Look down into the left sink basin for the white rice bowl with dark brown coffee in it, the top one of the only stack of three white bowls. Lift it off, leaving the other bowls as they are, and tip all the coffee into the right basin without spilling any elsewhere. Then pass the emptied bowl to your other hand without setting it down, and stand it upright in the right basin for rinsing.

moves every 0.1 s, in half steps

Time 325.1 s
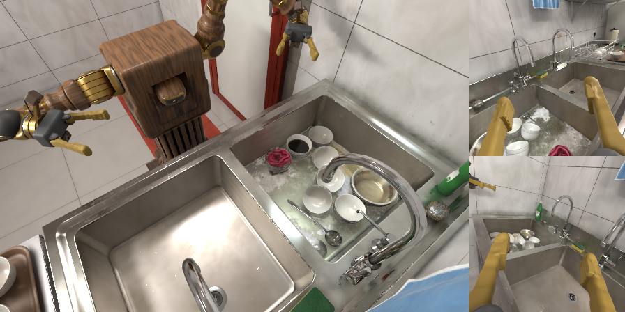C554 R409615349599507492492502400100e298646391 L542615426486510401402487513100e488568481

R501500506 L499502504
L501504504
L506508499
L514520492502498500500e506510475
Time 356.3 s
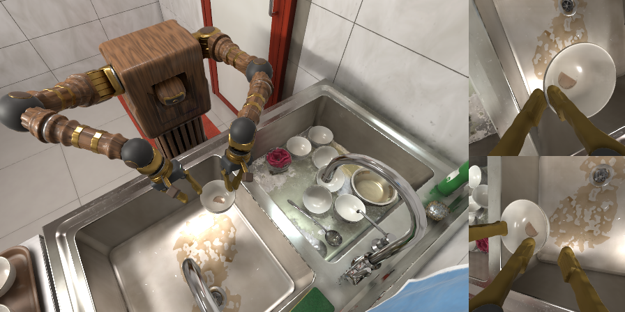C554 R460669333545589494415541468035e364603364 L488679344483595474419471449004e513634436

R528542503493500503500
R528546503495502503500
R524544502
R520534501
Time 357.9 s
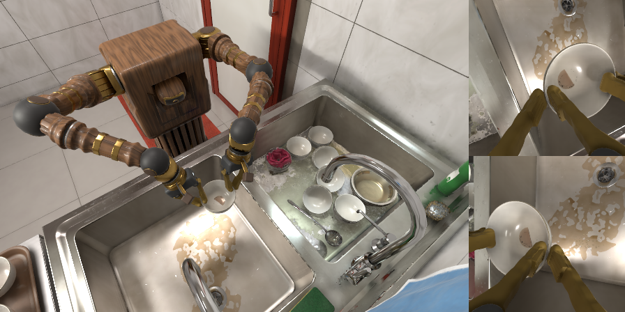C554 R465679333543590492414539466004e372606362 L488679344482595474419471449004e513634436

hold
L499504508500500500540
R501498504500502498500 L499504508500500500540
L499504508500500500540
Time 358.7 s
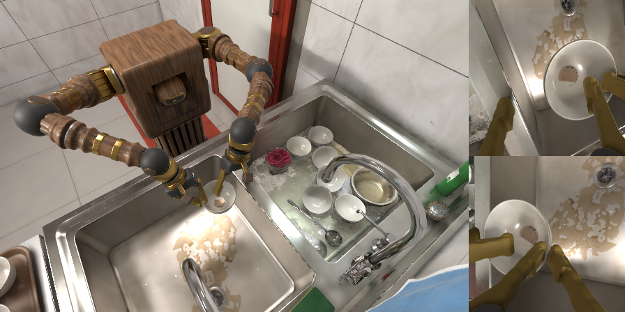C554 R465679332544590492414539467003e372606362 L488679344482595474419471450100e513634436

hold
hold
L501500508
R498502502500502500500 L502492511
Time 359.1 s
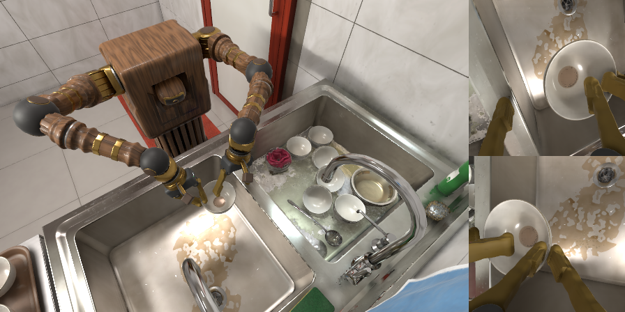C554 R465679332544590492414539467003e372606362 L488679344482595475419471450100e512634436

R494504499500506500500 L504478513
R484512489500512500500 L509462520
R469520478500522498500 L513446529
R455532466500530498500 L523440541
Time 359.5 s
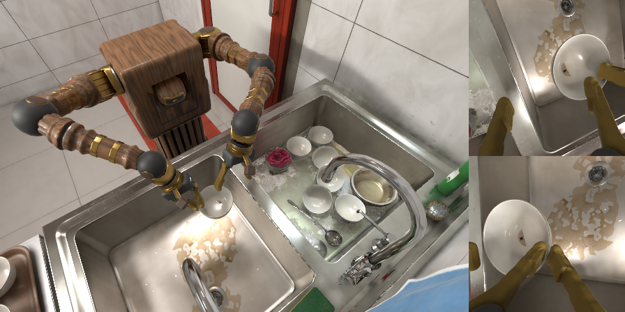C554 R463681330543590489412539473003e371606362 L489673346482595474419471449100e514630438

R445538456500538498500 L534440552e508486512
R438544449500544500500 L544446564
R434546446500546500500 L550454574
R434546446500546500500 L555458581
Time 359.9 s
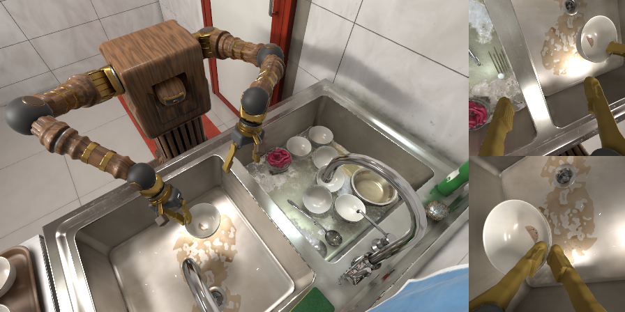C554 R451690319539589479408540499003e368605362 L497662357483595474419471450100e522626446

R434544446500546498500 L557462583500500502500
R434546446500546498500 L555464579e528496537
R434548448500546500500 L551468572e521502530
R434548448500546500500 L540474560
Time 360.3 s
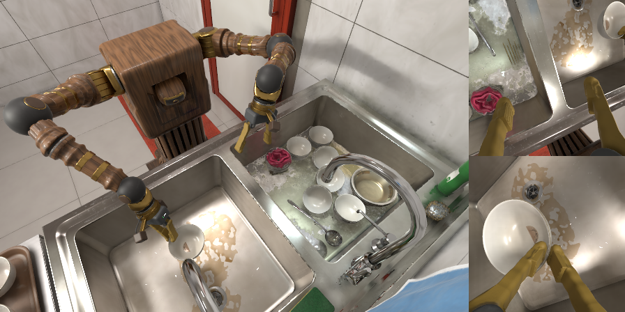C554 R440698309532589469412540525003e367605362 L506656369482595473419470450100e532625458

R434546450500546500500 L529482546
R434548450498546500500 L517490529
R436550450498544500500 L509496516
R441558455500540500500
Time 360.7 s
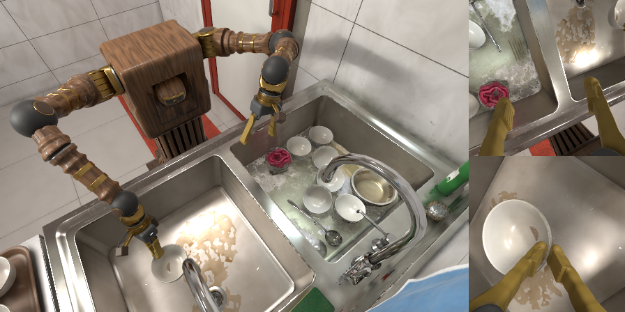C554 R428707299523589462422541548003e370607361 L509654374482595474419471450100e535624463

R448568461500534500500
R459574469498526500500e525580470
R468578476498518500500e525584472
R478570484498510500500
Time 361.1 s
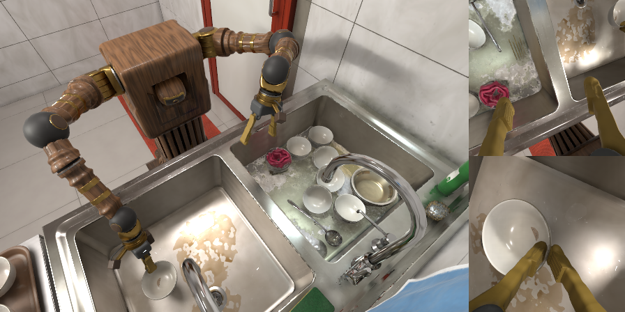C554 R421720292517590459431540560003e374614358 L509654374482595474419471450100e535624463

R487560494498506500500
R494544501
R499532508
R502520511
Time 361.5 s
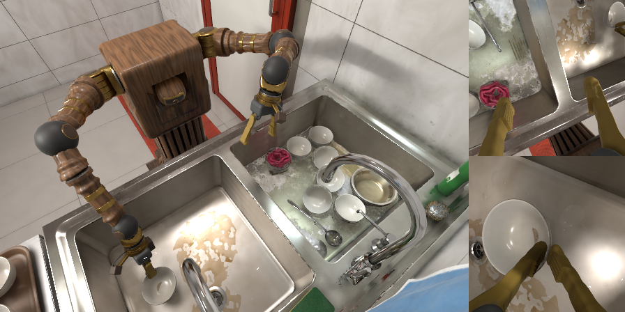C554 R419728290516590459432540561003e377621357 L509654374482595474419471450100e535624463

R502514513
R502506511
R502502511
hold
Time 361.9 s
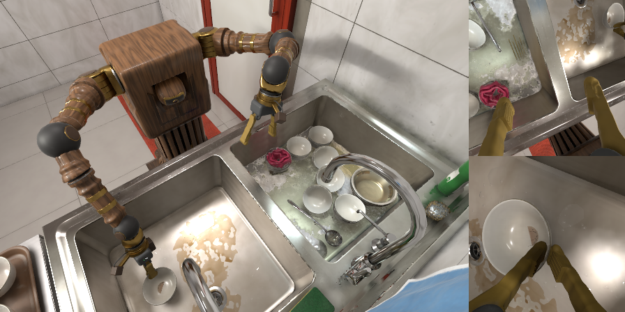C554 R419729290516590459432540561003e378622357 L509654374482595474419471450100e535624463

hold
hold
hold
R502498511
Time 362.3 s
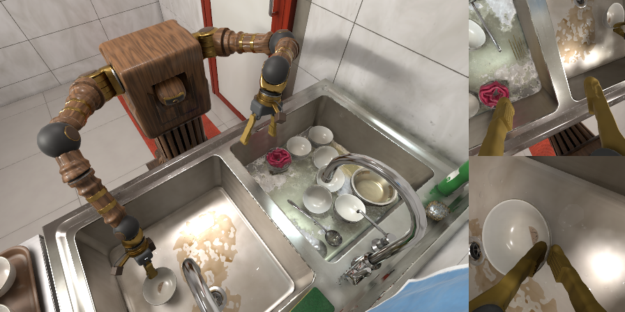C554 R419729290516590459432540561003e378622357 L509654374482595474419471450100e535624463

hold
hold
R502498511498500500540
R502498511498500500540
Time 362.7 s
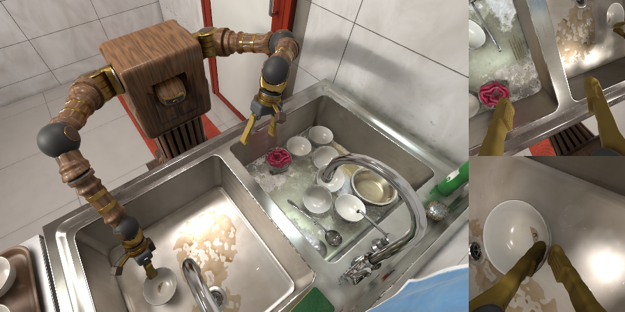C554 R419729290516590459432540561005e378622357 L509654374482595474419471450100e535624463

R502500511500500500540
R502500511500500500540
R502500511500500500540
R504500511498500500540
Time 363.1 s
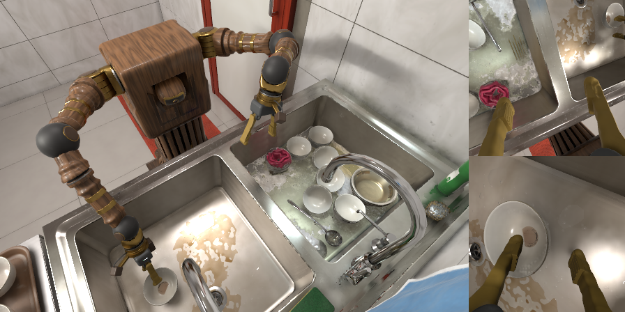C554 R419729290516590459432540561077e377622356 L509654374482595474419471450100e535624463

R504500511498500500533
hold
R502500513
R502498513
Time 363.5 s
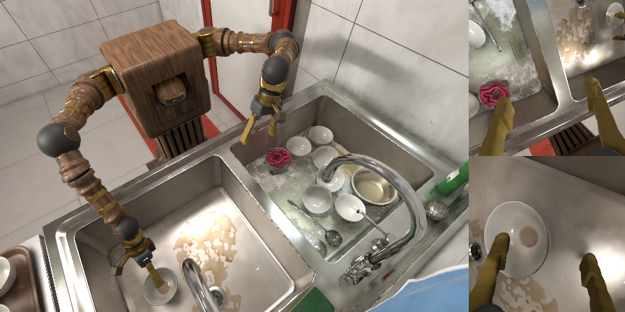C554 R419729290516590459432541561100e378622356 L509654374482595474419471450100e535624463

R502496514
R499486518
R498474522
R495454530
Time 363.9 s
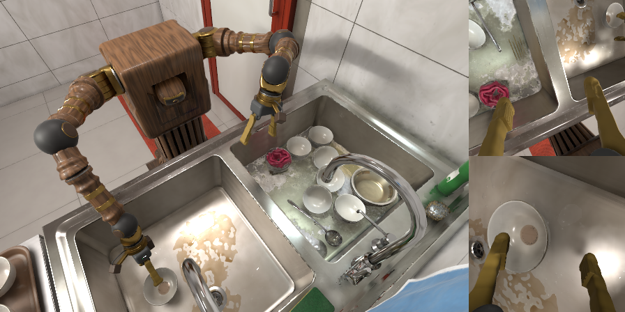C554 R419726291516589458432541561100e377620357 L509654374482595474419471450100e535624463

R492438535
R490420537
R486406534
R487392530
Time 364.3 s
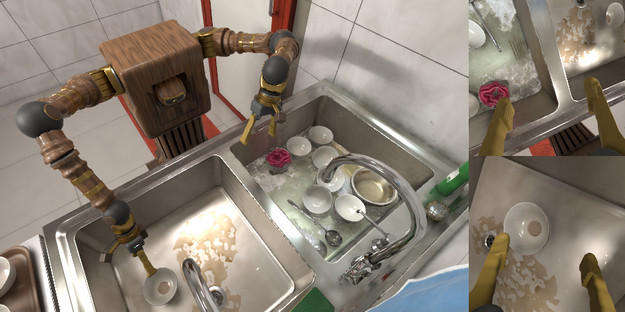C554 R417714295516589458432541561100e373608361 L509654374482595474419471450100e535624463

R483382528
R485378528
R485376528
R487376530500500500500
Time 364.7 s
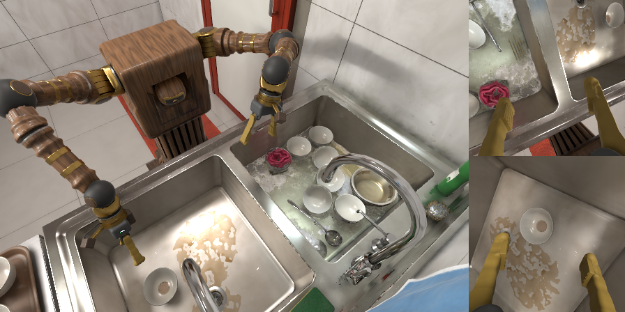C554 R413690299516589458432541561100e360597368 L509654374482595474419471450100e535624463

R490378533e453476524
R492386535
R494402534
R496426526
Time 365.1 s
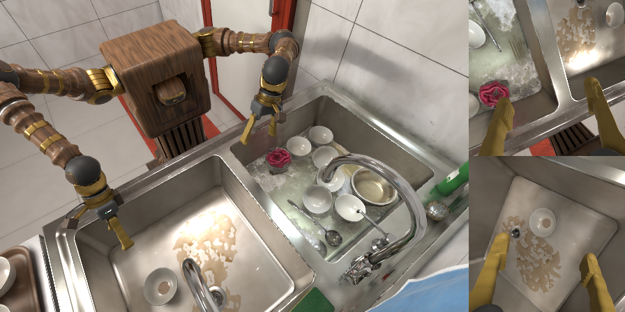C554 R412671304517589458432542561100e351588376 L509654374482595474419471450100e535624463

R497450520
R500474512
R501488508
hold
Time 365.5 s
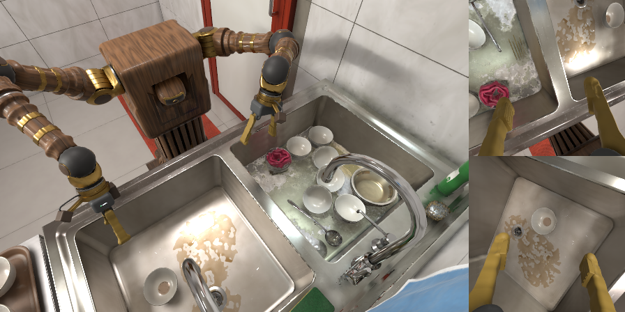C554 R411666305517589458432541561100e349587378 L509654374482595474419471450100e535624463

hold
hold
hold
hold
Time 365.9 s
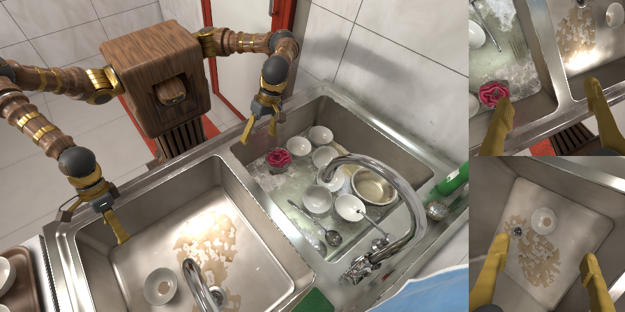C554 R411666305517589458432541561100e349587379 L509654374482595474419471450100e535624463

R501502506
hold
hold
hold
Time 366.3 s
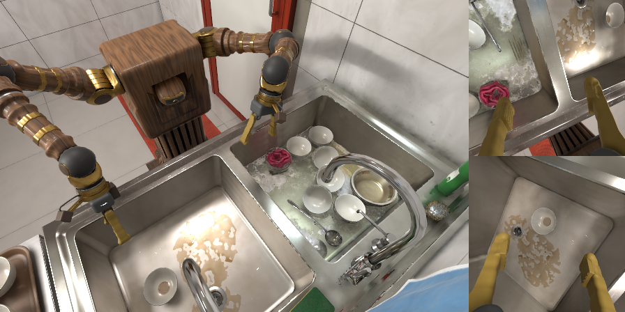C554 R411667306517589458432541561100e349586379 L509654374482595474419471450100e535624463

hold
hold
hold
hold
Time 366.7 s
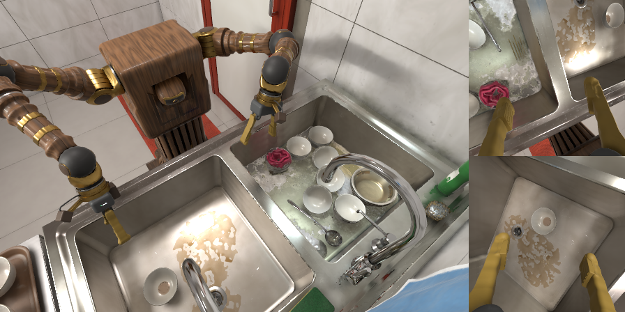C554 R411667306517589458432541561100e349586379 L509654374482595474419471450100e535624463

hold
hold
hold
hold
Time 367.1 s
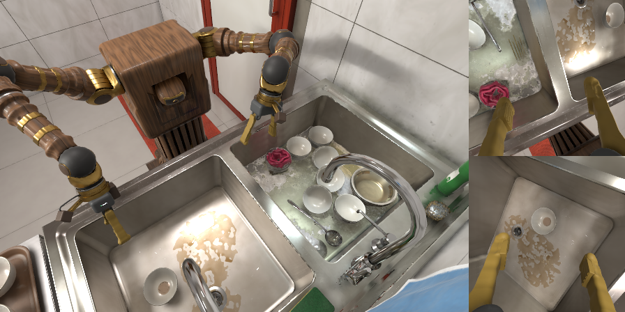C554 R411667306517589458432541561100e349586379 L509654374482595474419471450100e535624463

hold
hold
hold
hold
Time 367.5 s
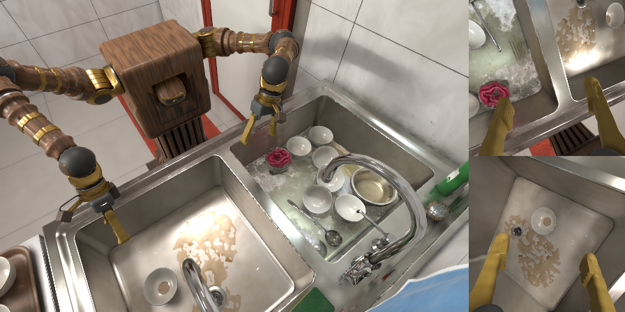C554 R411667306517589458432541561100e349586379 L509654374482595474419471450100e535624463

done
